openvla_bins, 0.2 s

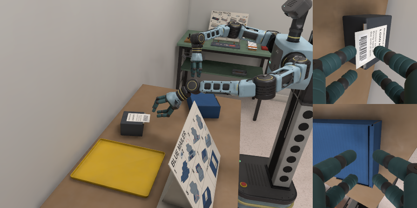R 245 -181 1635, -2 99 17, -5 -17 98, 19, tips 19 -18 131, 19 17 131, -19 18 131, -19 -18 131. L 3 34 1305, -79 52 32, -61 -70 -37, 20, tips 19 18 131, 19 -18 131, -19 -18 131, -19 18 131. Base. Camera 795, 4 -87 -49

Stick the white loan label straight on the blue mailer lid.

128 128 128 128 128 128 45 128 128 128 128 128 128 128 128 128 128 128 128 119 142 138 128 117 149 47 128 128 128 128 128 128 128 128 128 128 128 128 128 128 128
